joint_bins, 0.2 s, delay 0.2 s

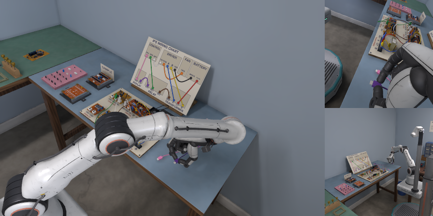R joints 33 44 61 -21 130 -160, 555 -236 905, -27 0 -96, 10 99 -2, 0, tips 25 51 154, 26 80 156, 9 64 89, -14 61 79, -31 60 72. Torso joints 412. Base. Camera 10 -487 1719, 62 42 -66, 63 -77 11

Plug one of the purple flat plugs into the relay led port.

129 113 132 143 110 162 0 128 130 127 128 126 127 128 128 128 128 128 128 128 128 128 128 128 128 128
